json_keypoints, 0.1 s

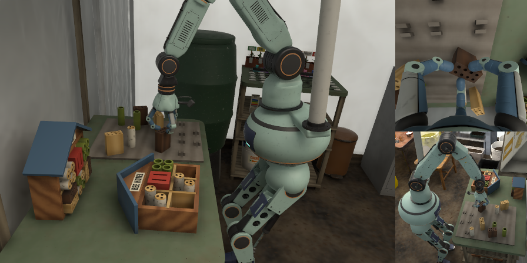R 404 56 83, 1 0 -100, 57 82 0, 32, tips 0 -24 132, 21 11 132, -21 12 132. Base. Camera 407 1110 581, -11 -90 -43, -99 9 7
{"arm": {"points": [402.8, 56.4, 203.3, 388.7, 34.9, 83.2, 418.4, 77.7, 83.4], "thumb": [0.0, -23.9, 131.9], "index": [21.0, 11.5, 132.5], "middle": [-21.4, 11.5, 132.5]}, "base": [0.0, 0.0, 0.000]}

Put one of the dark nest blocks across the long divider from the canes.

{"arm": {"points": [402.7, 56.4, 209.8, 393.0, 41.0, 89.8, 414.1, 71.5, 89.9], "thumb": [0.0, -20.2, 129.8], "index": [13.1, 8.1, 128.7], "middle": [-13.5, 8.1, 128.7]}, "base": [-0.1, -0.1, 0.000]}
